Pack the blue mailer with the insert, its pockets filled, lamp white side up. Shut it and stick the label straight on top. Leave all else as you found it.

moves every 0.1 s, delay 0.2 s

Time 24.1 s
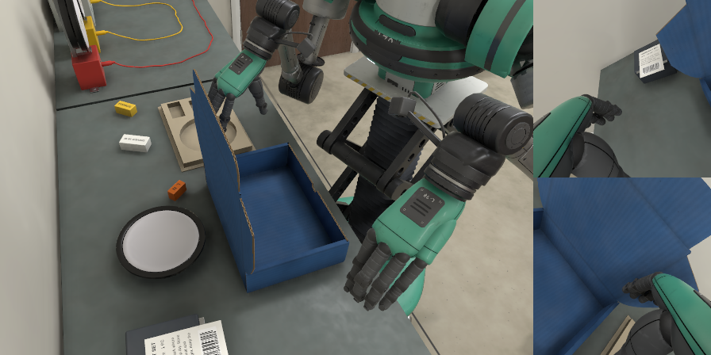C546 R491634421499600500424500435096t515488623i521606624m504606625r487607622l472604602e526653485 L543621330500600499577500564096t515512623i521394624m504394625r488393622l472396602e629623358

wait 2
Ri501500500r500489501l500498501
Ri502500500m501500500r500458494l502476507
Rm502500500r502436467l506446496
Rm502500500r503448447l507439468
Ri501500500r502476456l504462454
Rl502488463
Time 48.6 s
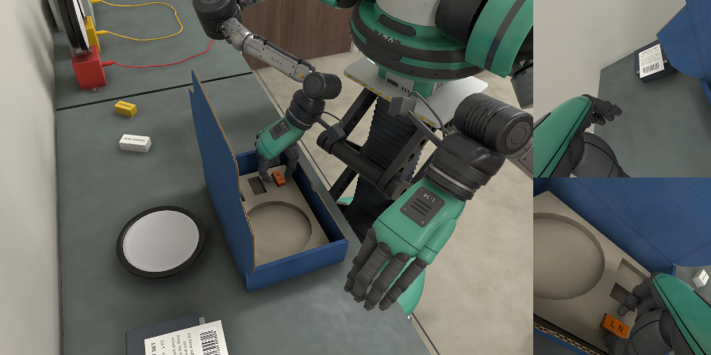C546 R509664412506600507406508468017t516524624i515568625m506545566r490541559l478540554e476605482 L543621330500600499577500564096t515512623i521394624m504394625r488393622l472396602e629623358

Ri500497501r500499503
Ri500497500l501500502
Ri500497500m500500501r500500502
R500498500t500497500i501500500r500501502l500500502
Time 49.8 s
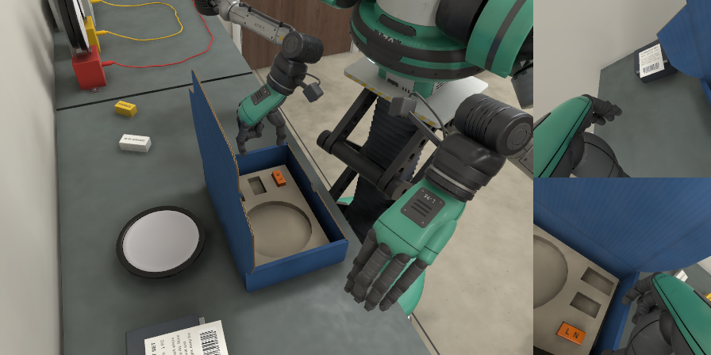C546 R499649421510599502405511472043t515507625i515587626m506543574r490540566l478539560e471597495 L543621330500600500577500564096t515512623i521394624m504394625r488393622l472396602e629623358

R456502535496510497500e509491559
R454497533497513498500e511489550
R453492530498518500500
R453486526499522501500
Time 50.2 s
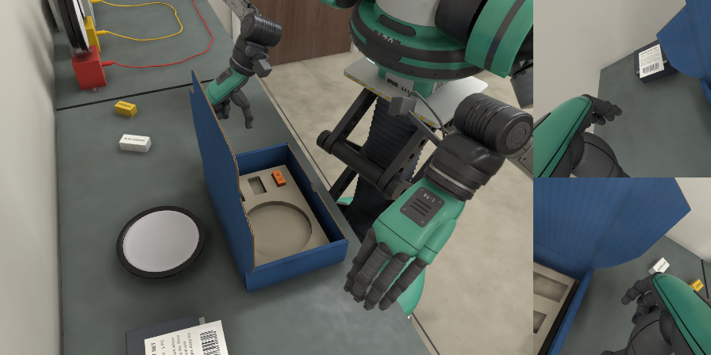C546 R481649435515599495402514484044t515506624i515588626m506543574r490540566l478539560e473594521 L543621330500600500577500564096t515512623i521394624m504394625r488393622l472396602e629623358

R453482523500524502500
R454482521502524502500
R453488523503521503500
R453495525503516503500
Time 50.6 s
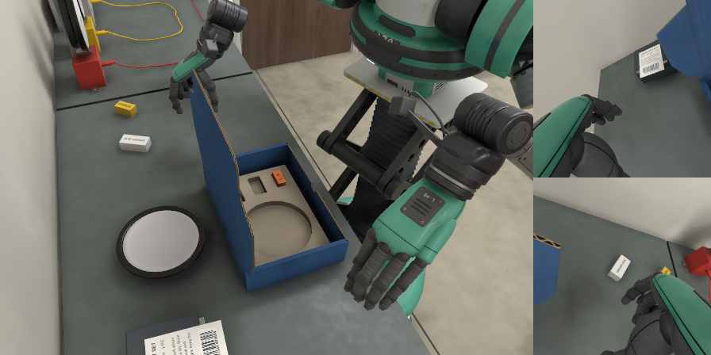C546 R462643446511599489402513514044t515506624i515588626m506543574r490540566l478539560e476590533 L543621330500600499577500564096t515512623i521394624m504394625r488393622l472396602e629623358

R453503528504511503500
R454507529504507503500e505496510
R455511529503505503500
R455512529503503503500
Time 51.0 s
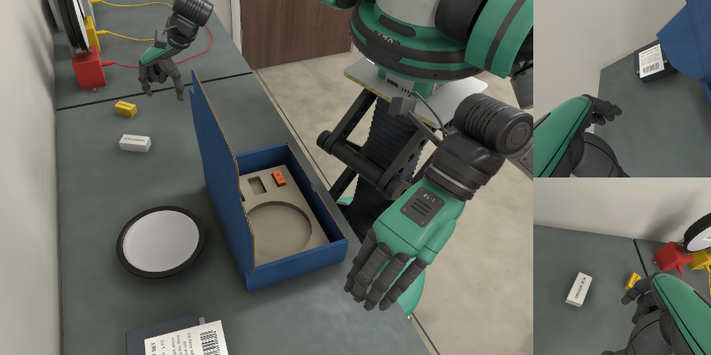C546 R442642457506600492407508535044t515506624i515588626m506543574r490540566l478539560e477589536 L543621330500600499577500564096t515512623i521394624m504394625r488393622l472396602e629623358

R456516530504502502500
R457516529503501503500
R462516526503500503500
R468514523
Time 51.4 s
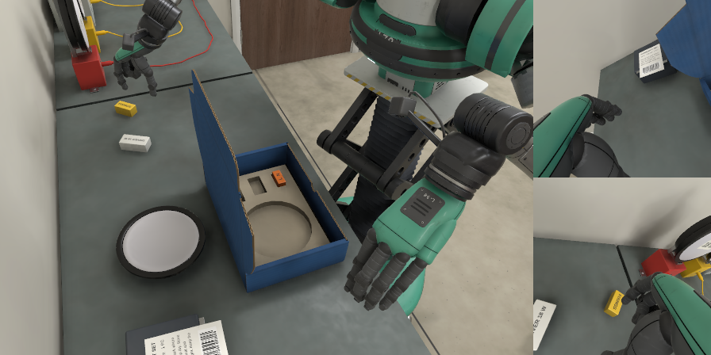C546 R424648469503600497408504539044t515506624i515588626m506543574r490540566l478539560e479589539 L543621330500600499577500564096t515512623i521394624m504394625r488393622l472396602e629623358

R477510517502499502500
R485506511
R493503504
hold
